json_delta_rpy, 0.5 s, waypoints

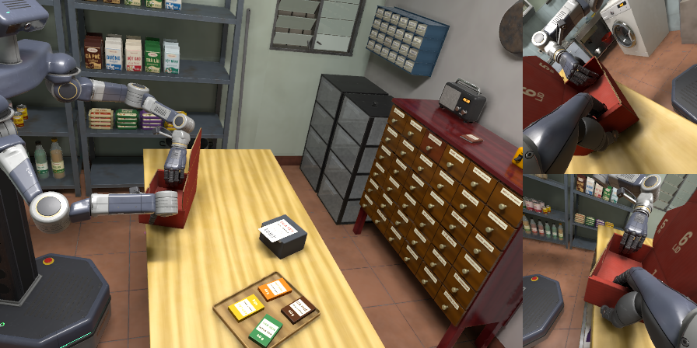R 509 -107 846, -34 12 -93, 6 99 11, 16, tips 15 32 124, 21 63 125, 4 63 125, -12 63 122, -29 65 109. L 512 122 853, 0 -2 -100, 2 100 -2, 7, tips 15 -35 124, 21 -57 125, 4 -56 126, -12 -56 122, -27 -55 109. Base. Camera 809 -1178 1727, 3 86 -51, 99 5 15

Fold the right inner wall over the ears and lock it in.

{"right": {"position": {"x": -4.0, "y": -1.9, "z": 8.3}, "rotation": {"roll": -0.3, "pitch": 4.1, "yaw": -0.1}, "grip": 0.21, "thumb": {"thumb_x": 0.0, "thumb_y": -2.7, "thumb_z": 0.3}, "index": {"index_x": 0.0, "index_y": 0.9, "index_z": 0.0}, "middle": {"middle_x": 0.0, "middle_y": 1.6, "middle_z": 0.0}, "ring": {"ring_x": 0.0, "ring_y": 2.0, "ring_z": 0.0}, "little": {"little_x": 2.0, "little_y": 3.0, "little_z": 0.0}}, "left": {"position": {"x": 0.3, "y": -0.5, "z": 0.3}, "rotation": {"roll": 0.0, "pitch": -0.1, "yaw": 0.2}, "grip": 0.00, "thumb": {"thumb_x": 1.1, "thumb_y": -5.3, "thumb_z": -1.6}, "index": {"index_x": -0.2, "index_y": 1.8, "index_z": 0.0}, "middle": {"middle_x": 0.1, "middle_y": 1.1, "middle_z": -0.4}, "ring": {"ring_x": -0.5, "ring_y": 1.3, "ring_z": -0.1}, "little": {"little_x": 0.1, "little_y": 0.3, "little_z": -0.1}}, "base": {"forward": 0.1, "left": 0.1, "turn_left": -0.1}}
